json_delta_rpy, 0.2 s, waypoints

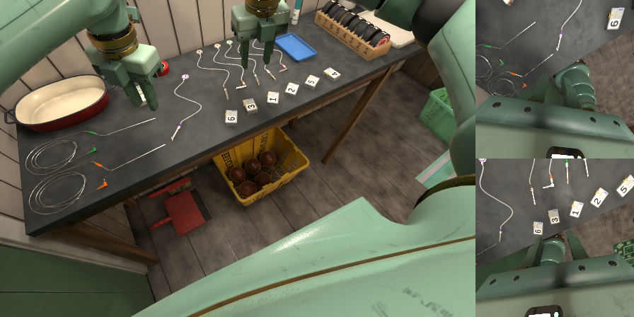R 545 -280 179, 7 -2 -100, -13 -99 1, 46. L 524 -4 176, -1 1 -100, -67 -75 0, 28. Camera 127 -30 512, 47 -23 -85, -43 -90 0

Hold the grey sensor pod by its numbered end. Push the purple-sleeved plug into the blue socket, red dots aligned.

{"right": {"position": {"x": -0.4, "y": 0.2, "z": -20.9}}, "left": {"position": {"x": -0.2, "y": 0.4, "z": -21.0}}}
